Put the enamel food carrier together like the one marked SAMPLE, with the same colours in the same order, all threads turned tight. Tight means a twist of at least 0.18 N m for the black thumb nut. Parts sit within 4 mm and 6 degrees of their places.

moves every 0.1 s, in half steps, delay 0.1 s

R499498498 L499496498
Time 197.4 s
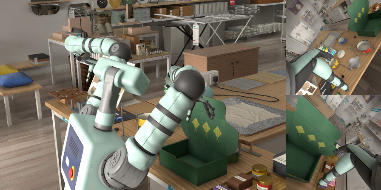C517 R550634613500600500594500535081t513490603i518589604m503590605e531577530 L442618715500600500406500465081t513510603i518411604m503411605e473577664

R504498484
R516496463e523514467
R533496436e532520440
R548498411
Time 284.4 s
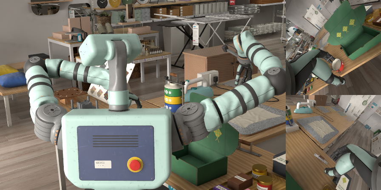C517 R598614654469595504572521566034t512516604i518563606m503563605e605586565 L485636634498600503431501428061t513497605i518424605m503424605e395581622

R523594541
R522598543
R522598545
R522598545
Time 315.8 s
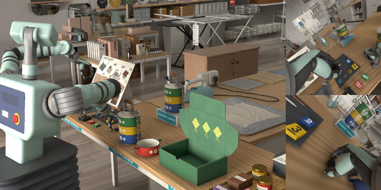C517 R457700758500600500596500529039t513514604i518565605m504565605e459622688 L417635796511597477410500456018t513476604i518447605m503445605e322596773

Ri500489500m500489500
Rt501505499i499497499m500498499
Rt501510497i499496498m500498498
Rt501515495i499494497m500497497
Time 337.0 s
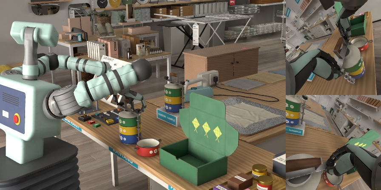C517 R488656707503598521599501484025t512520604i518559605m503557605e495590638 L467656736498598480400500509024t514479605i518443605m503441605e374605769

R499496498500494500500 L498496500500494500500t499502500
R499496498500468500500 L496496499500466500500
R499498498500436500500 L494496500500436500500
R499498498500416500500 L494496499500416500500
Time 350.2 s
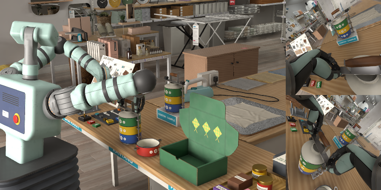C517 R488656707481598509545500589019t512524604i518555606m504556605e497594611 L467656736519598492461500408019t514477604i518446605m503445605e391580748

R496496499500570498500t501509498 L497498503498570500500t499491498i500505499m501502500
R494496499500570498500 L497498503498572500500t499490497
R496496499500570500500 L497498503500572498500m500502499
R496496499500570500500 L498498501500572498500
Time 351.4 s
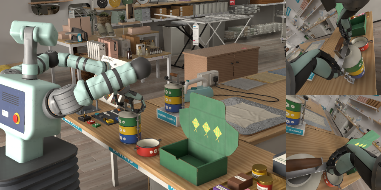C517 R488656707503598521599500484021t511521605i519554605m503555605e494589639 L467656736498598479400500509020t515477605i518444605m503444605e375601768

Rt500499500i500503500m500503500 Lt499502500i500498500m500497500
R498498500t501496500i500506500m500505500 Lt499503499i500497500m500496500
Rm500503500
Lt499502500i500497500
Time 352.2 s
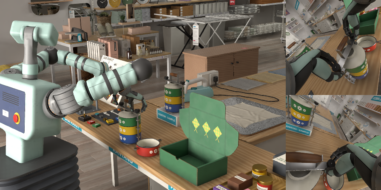C517 R488656708499598520600500508031t512517605i518561605m503561605e495589635 L467656737503598479401500485030t513482604i518440605m503440605e375597767

R501498496500404500500 L495496495500404500500e541442453
R501500496500396502500e503514414 L499496498500396500500
R500498498500394502500t500503500i500498500m500499500 L500496498500394500500t500498500i500502500m500502500
R501494502501406502500t500505499 L500496498502404500500t500496500m501500501
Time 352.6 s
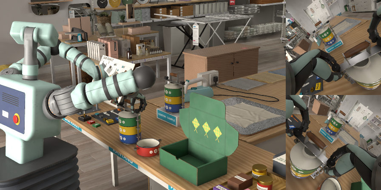C517 R488656707485598512568501573031t513517605i518561605m503561605e497592616 L467656736516598486437499423031t513482604i518439605m503439605e382584758

R501494504504424501500t500503500m500498500 L498496500502424500500t500498500i500502500m500501500
R499496504504458501500t500505500i500496500m500496500 L496496499502458500500t500496500i500505500m500504500
R497494503502488500500i500496500 L496498499500486500500t500501500m500505500
Rt500504500i500496500m500496500 Li500505500
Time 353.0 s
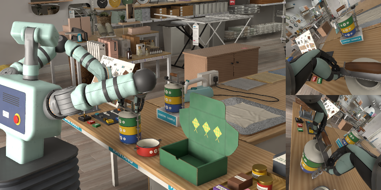C517 R488656707480598506529500596023t513522605i518558605m503558605e497594611 L468656737521598495477500403025t513480604i518443605m503442605e393578744

Rt500499500i500501500m500496500 Li500504500m500504500
Ri500501500m500496501 Lt500499500i500501500m501500500
R496498499t501504499i500498499m500501500 Lt500494499i500502499m500501499
Rt501509498i500494499m500500499 L497496497t500490498i500505498m500501499
R496498499500504500500t501508499i500495499 L496496499500504500500t501489498i500506498m500502499
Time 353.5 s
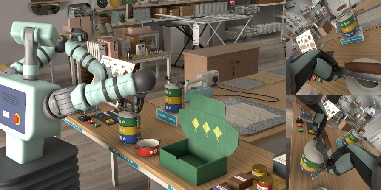C517 R488656707480598506529500596022t513521605i518557605m503555606e497594611 L467656737521598495478500402022t513480604i518446605m504445605e393578744

R496496499500520500500t500505499m500498499 L496496499500520500500t501491498m500503499
R496496499498538500500t500506499 L496496499500538500500t501491498i499507498
R494498499498554500500i500495499 L496496501500554500500i499508498m500504499
R494498499500564498500t502507499 L496498501500566500500e457526557
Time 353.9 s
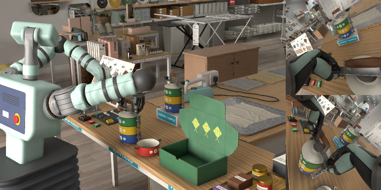C517 R488656707481598508543501590019t512524604i518556605m503555605e497593611 L467656736519598492463500407020t513478604i518446605m503445605e390579748

R496496499500570498500t503508498i499494499m500498500 L498498501498570500500
R496496499500572500500t503509497i499493498 L498496501498570500500
R496498499500572500500t503510497m500497499 L498498501500570498500
R496498499500570498500t503511497i500492498m500497499 L498498500500570500500
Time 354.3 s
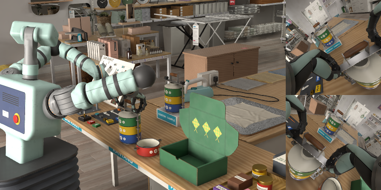C517 R488656707488598517582500557019t511524604i518556605m503555605e497591618 L467656736512598484422499438019t514478604i517446605m503446605e380586760

R496496499500570498500 L498498500498572500500
R496496499498568500500 L498498500498568500500
R496496499498558500500 L498496500499556498500t499491498
R498496500498544500500t503508499i499495499m500499500 L500498500498544500500t499494499i500506499m500502500
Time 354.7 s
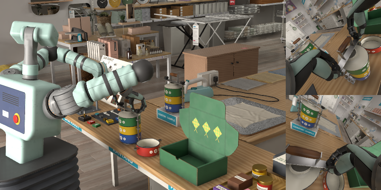C517 R488656707499598521600500507018t511524604i518555605m503554605e495589632 L467656736502598480401499486019t514478604i517446605m503446605e375594766

R498498500498528500500t501502500i500498500 L498498500498528500500t500498500i500502500m500501500
R498498500500514500500t500499500i500501500m500501500 L498498500498514500500t500501500i500499500m500499500
R499498498500506500500i500502500m500502500 L498498500i500498500m500498500
Rt501498500i500502500m500503500 Lt499502500i500498500m500497500
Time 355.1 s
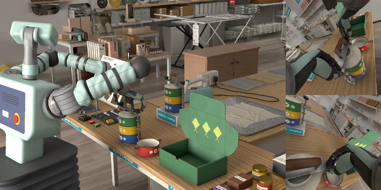C517 R488656707504598521599500484020t511523605i518556606m503554605e493588639 L467656736498598479400500509021t514479604i518445606m503446605e375601768

Rt501498500i500503500m500503500 L499498498500500500500t500502500i500497500m500497500
Rt501496500i500504500m500504500 Lt500503500i500497500m500497500
R498496500 Lt500502500i500496500m500496500
Rm500503500 Lt499501500
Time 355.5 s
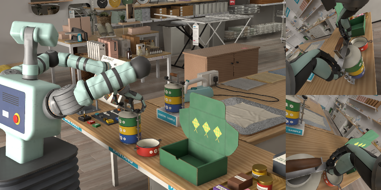C517 R488656707504598520599500483026t511520605i518559606m503558605e493588639 L467656736498598479400500510026t514481604i518442606m503443605e375601768

L496496499
R498498500500482500500t501500500 L496496499500482500500
R496498499500450500500t501500500i499500500 L494496499502450500500m500499500
R497496495500426500500 L494496499502426500500
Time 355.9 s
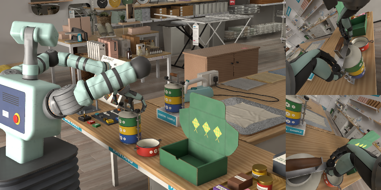C517 R488656708503598520599500489030t512518604i518561606m503560605e494588638 L467656737499598479400500504030t513482604i518439606m503440605e375599768

R501496494502414500500 L495496495500414500500
R502496499501406502500 L498496493500406500500
R502498500500398502500 L499498496502398500500e558448434
R502498500500394500500i500499500 L499498498502394500500t500498500i500502499m500502500
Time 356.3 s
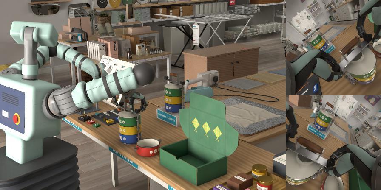C517 R488656707489598517587501550030t512518604i517561606m503561605e497591621 L467656736511598482417499445031t513482604i518439606m503439605e379585761

R502496500502404500500t500505499i500496499m500499500 L498496500502404500500t500496499i500504499m500501500
R501494502504424501500t500503500i500497500m500498500 L498496500502424500500t500498500i500504500m500502500
R499494504504460501500t500505500i500495500m500496500 L496496499502456500500t499496500i500504500m500504500
R497496503502488500500i500496500m500496500 L496498499i500504500
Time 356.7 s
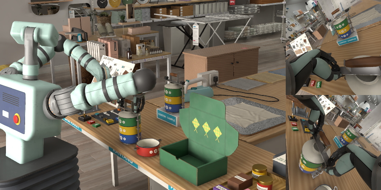C517 R488656707481598506533500594026t513520604i517558605m503560605e497594611 L467656736520598494472500404026t513480604i518442605m503440605e392577744

Rt500504500i500495500m500496500 Lt500497500i500505500m500504500
Rt500499500i501500500m500496500 Lt500501500m500504500
Rm500496500 Li500499500m500504500
Rt501504499i500497499m501500500 Lt500497499i500502499m501500500
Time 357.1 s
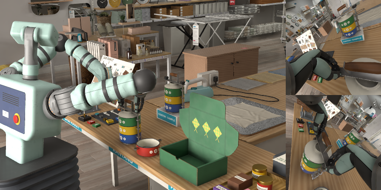C517 R488656707480598506528500596021t512521605i518556606m503555605e497594611 L467656737520598496479500402021t513479604i518446606m503445605e394576742

Rt501509498i499494498m501500499 Lt500492498i500504498m500500499
Rm500500499 Lt501490498i500507498m500502499
Rm500498499 L496496499t500493499i500505499
R496496501500504500500i500494499 L496496501500504500500
R496496499500520500500e498492508 L496496501500520500500
R497496497498538500500 L496498499500538500500
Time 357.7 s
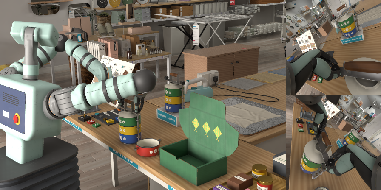C517 R488656707480598506529500596019t512523604i518555605m503555605e497594611 L467656736520598496477500403019t513477604i518446605m503445605e393577742

R494496499498554500500 L496498501498554500500
R494498499500566500500 L496496501498566500500t500493498i499505498
R496496499500570500500t502508498i499493498 L496498501500570500500t499491498i499506498m500503499
R496496499500570500500t502509498 L498498501500570500500i499507498e456530551
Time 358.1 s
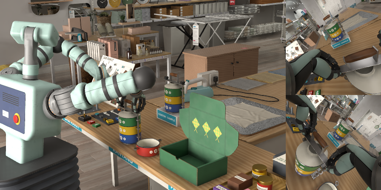C517 R488656707483598513563501577019t511523604i518555605m504555605e497592613 L467656736516598488442500419019t514477604i518447605m503445605e386580753

R494496499500572498500t503510498i499492498m500497499 L498496501498570500500
R494496499500572498500 L498498501498572500500m501503499
R496496499498570500500 L498498501498572500500
R496496499498568500500 L498496501498568500500
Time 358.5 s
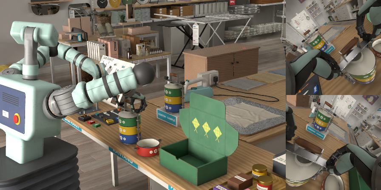C517 R488656707493598520594500533019t512523604i518555606m503554604e496590625 L467656736507598482408499460018t514476604i518447605m503445605e378587762

R496496501498558500500 L500496502499558498500
R496496499498542500500t501507499i500495499m500499500 L500498500499544498500t498494498i500505498m500502499
R498498500500526500500t500502500i500499500m500499500 L498498500498528500500t500498500i500501500m500501500
R498498500500514500500t500499500i500501500m500501500 L498496500500514500500t500501500i500499500m500499500
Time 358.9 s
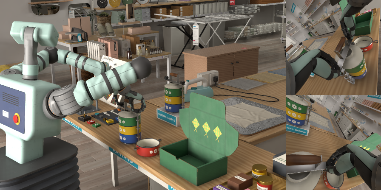C517 R488656707502598521600500490019t512522605i518554606m503554604e494588638 L467656736499598480400500503018t514477604i518447605m504445605e375597767

Ri500502500m500502500 Lt500501500i500498500m500498500
Rt501498500i500502500m500502500 Lt500502500i500498500m500498500
Rt501498500i500503500m500503500 L498498500t499502500i500497500m500497500
Rt501496500i500505500m500504500 Lt499504500i500496500m500496500
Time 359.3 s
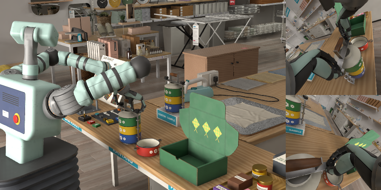C517 R488656707503598520599500484023t512520605i518557606m503556605e493587639 L467656736498598480400500509023t515479605i518444605m504443605e375599768

Rt501497500m500504501 Li500496500
Li500497500
R499496498500494500500 L497496497500494500500t499501500i500498500
R499496498500468500500m500501500 L496496499500468500500m500499500
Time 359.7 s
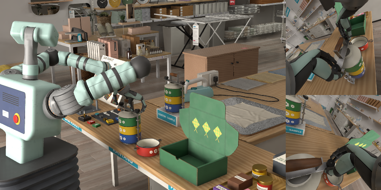C517 R488656708503598520599500485031t513517605i518561606m503560606e493587639 L467656736498598480400500509030t514482605i518440605m504440605e375599768

R499496498500438500500 L494496500500438500500
R499496496500418500500 L495496497500420500500
R501498496502410500500 L495496495500410500500
R502498499502404500500 L497496495500402500500
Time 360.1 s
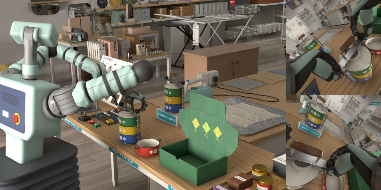C517 R488656707493598519594500534031t513517605i518561606m503561605e496589628 L466656737507598481408499461031t513482605i518439605m503439605e376587763

R502498499500396500500t500502500i500498500m500499500e502512426 L499498498500394500500t499499500e565454424
R500498500500400502500t500504499i500496499 L500498498502398500500t500497500i500501500
R500496502501412502500t501508498i500494498m500497499 L500496498502412500500t500493499i500503500m500501500
R499494504504440501500t500505500i500494500m500495500 L498496500502440500500t500495500i500504500m500505500
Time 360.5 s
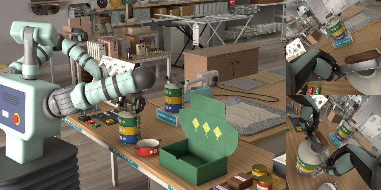C517 R488656707482598508546502589028t513519604i518559605m503560605e497592613 L467656736519598491460499408029t513481605i518440605m503439605e388577748

R499494504504474501500i500501500m500495500 L496496499502474500500t500495500i500504500m500509500
Rt499497501m500496500 Lt500501500i500504500m500504500
Rt499500500i500499500m500499500 Li500504500m500505500
Rt500504499i500495499 Li500504500m500499500
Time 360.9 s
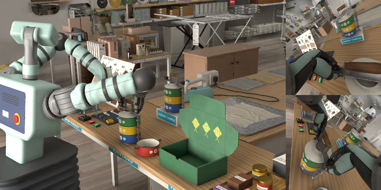C517 R488656707480598506528500596023t513521605i518559605m503555605e497593611 L467656737520598496478500402022t513479605i518445605m503445605e393575741

Rt501509498i500492499m500498499 Lt500495499i500501500m500501500
Rt501508498 Lt500490498i500502499m500502499
Rt500506498i500496499m500499499 Lt500493499m500502499
R496496499500512498500t500506499i499496499 L496498499500510500500t500495499
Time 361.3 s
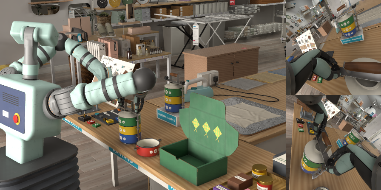C517 R488656707480598506528500596020t513523604i518556605m503555605e497593611 L467656736520598496478500402019t513477604i518446605m503445605e394575740

R496496499500530498500 L496498501498528500500t500495499i500503499m500503499
R496498499498546500500t500507499i499495499m500497500 L496498501498548500500t500494499i500504499
R497498497498560500500 L496498501500562500500
R497496497500570500500 L496498501500568500500t499493498i499505499
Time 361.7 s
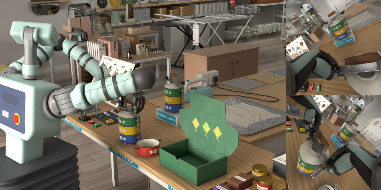C517 R488656707482598510553500585020t513523604i518556605m503555605e497592612 L467656736518598490453500412019t514477604i518446605m503445605e390576747

R496496499502572500500i500493498m500497499 L498498501500570500500t498492498m500503499e457530555
R496498499502570500500t501509498 L498498501499572498500t498491497i499506498m500504499
R496498499500570500500 L498498501498572500500
R496496499498570500500 L498498501500570500500
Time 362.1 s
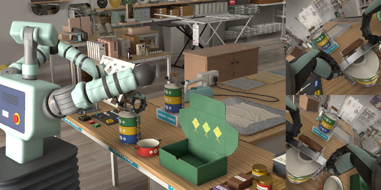C517 R488656707490598519589500546019t513523605i518555605m503554605e497591620 L467656736510598482414499449018t514476604i517446605m503445605e380583759

R496496499498570500500t501510497e484480578 L498498501498570500500
R496498499498564500500 L500498502499564498500
R498496500500552498500 L500496500499552498500t498492498
R499496498500536498500t501505499i499497499m500499499 L500498500498536500500t499496499i500502499m500501499
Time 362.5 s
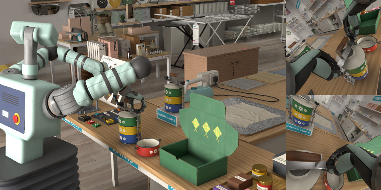C517 R488656707500598521600500497019t512523604i518554605m503555605e494587635 L467656736501598479400500496018t514476604i517446605m503446605e375592765

R499498498498518500500t501500500i500501500m500499500 L498498500500520500500t500499500i500499500m500499500
R500496498500508500500t501499500m500501500 L499498498500510500500t500501500
R500496498t501498500i500502500m500502500 L499498498t500502500i500498500m500498500
Rt501498500i500503500m500503500 Lt499502500i500498500m500497500
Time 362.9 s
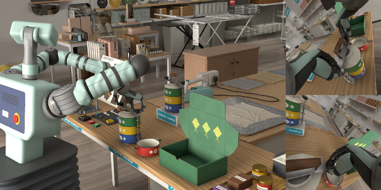C517 R488656707504598521599500483022t512520604i518555605m503555605e493586640 L467656736498598479400500510021t515478604i517445605m503444605e375598767

R498498500t500497500i500504500m500504500 Lt500503500i500496500m500496500
Rt500497500m500504500 Li500497500
R498498500500496500500t500498500i500502500m500504500 L498496500500496500500t500502500m500497500
R497498497500470500500i500502500 L496496499500470500500t499502500i500499500
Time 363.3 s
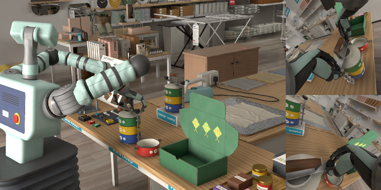C517 R488656708504598521599500484029t512517604i518559605m503559605e493586640 L467656736498598479400500509027t514480604i518441605m503440605e375598767

R497498497500440500500 L494496500500440500500i500499500
R497496495500422500500 L494496499502422500500
R499496496500414502500 L497496495502414500500t499501500i500499500
R500498498500408502500i499500500 L499496496500408500500m501500500
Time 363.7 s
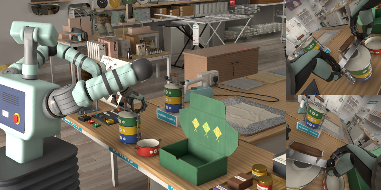C517 R487656707494598519595500531031t512517604i518561605m503561605e495588629 L467656737507598480407499463030t514482604i518440605m503439605e376586762

R502500500500398500500 L499498498500398500500
R502498500500398500500t501502500 L498498500502396499500t500499500i500499500e570462413
R501496502501408502500t501506499i500498500m501498500 L500496500502408499500t500495500i500502500m500501500
R499494504503434503500t500505500i500497500m501496500 L499496498502432500500t500496500m500504500
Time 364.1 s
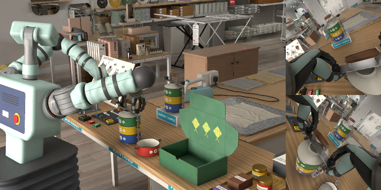C517 R488657707482598508549502587031t513518604i517561605m503561605e497591613 L467656737519598491457500410030t513482604i518439605m504439605e388576748

R499494504504468501500t500504500i500491500m500495500 L497498497501466502500t500496500i500508500m500505500
Rt500503500i500496500m500495500 Lt500501500i500506501m500505500
R495496503t500503500i500501500m500495500 L496498501500500500500i500503500m500505500
Rt500499500m500495500 Li500504500m500505500
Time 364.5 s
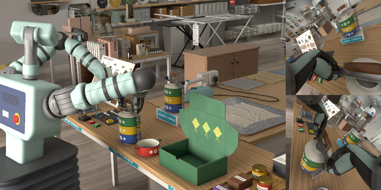C517 R488656708480598506529500596022t513522604i518557605m503556605e497592612 L468656737520598496478500402023t513480604i518445605m504444605e394574739

Rt501503499i500496499m500500499 Lt500496500i500501500m499500500
Rt501508498i500493499m500499499 Lt500492499i500504499m500500499
Rt501505499i500495499m500500499 Lt500490498i500505498m500501499
R496496499500508500500 L496496499500508500500t500493499i500504499
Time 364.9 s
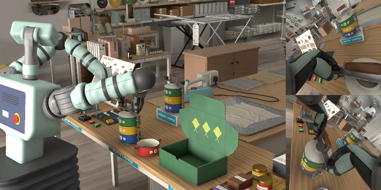C517 R488656708480598506529500596020t513523604i518556605m503556605e497592612 L468656737520598496478500403021t513479604i518446605m503445605e394574739

R497496497500526500500t501505499i500496499m500499499 L496496499500526500500t500493498i500506498m500504499
R495498497498544500500t501506499i500495499m500498499 L496498501500544500500t500493499
R495498497498558500500 L496498501500558500500
R496496499500566498500t502506499i499494499 L496496501498566500500
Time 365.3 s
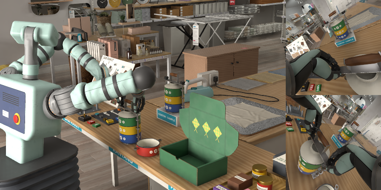C517 R488656707481598510551501586019t512524604i518556605m503555604e497592612 L467656737518598491455500411020t513478604i518446605m503446605e390575744

R496496499500570498500t502507499i499493499m500498500 L496496501498570500500t500491498i499507498e454526558
R494496499500572498500t502508498i499493498 L496498501500572500500t500490497i499508498
R494496499500572500500t502509498 L498498500500570500500
R496498499498570500500t502510497i499491497m500497499e489480574 L498498500498570500500
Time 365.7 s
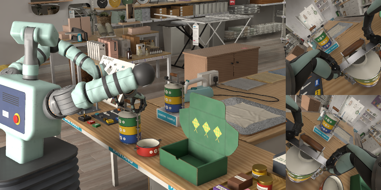C517 R488656707490598518588500547019t512524604i518556605m503555605e497590620 L467656737510598483416500446019t514478604i518446605m503446605e381580756

R496498499498570500500i499491498 L498498501498572500500
R496496501498564500500 L498496501499566498500
R498496500498554500500t502507498i500494499m500499500 L498496500499554498500
R498496500500540498500t502504499i500497499 L498498500498538500500t499495499i500505499m500502500
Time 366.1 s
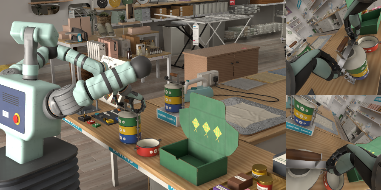C517 R488656707500598520600501499018t512523604i517555605m503554604e494586634 L467656737501598480400500494019t514478604i517446605m503446605e376589764

R496496499500522498500t501501500i500500499m500501500 L498498500500522500500t500499500i500501500m500501500
R498498500498510500500t501500500i500501500 L499498498500512500500t500501500i500499500m500499500
R498498500t501499500i500502500m500502500 Lt500502500i500498500m500498500
R498496500500500500500t501498500i500503500m500502500 Lt500502500i500498500m500497500
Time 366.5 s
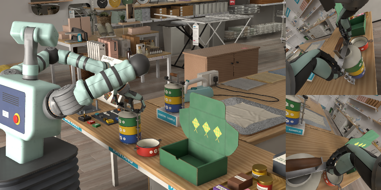C517 R488656708503598520599500483021t511522604i518556605m503555605e492585640 L467656736498598480400500510022t514479604i518445606m503445605e375597767

Rt500498500i500503500m500503500 Lt500502500i500497500m500497500
R499498498t500497500i500503500m500504500 Lt500503500i500496500m500496500
Rm500504500 Lt499502500i500496500m500496500
Ri500502500
